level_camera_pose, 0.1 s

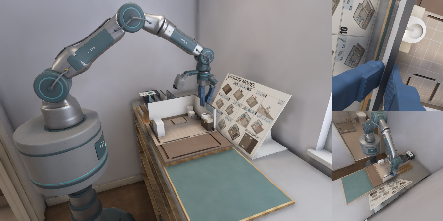R 168 413 990, -1 100 1, -95 0 -31, 7. Base. Camera 562, -3 41 91, 100 7 0
R542603498499600501405500469007 B500500500

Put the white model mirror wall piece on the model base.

R542603498500600500405500469000
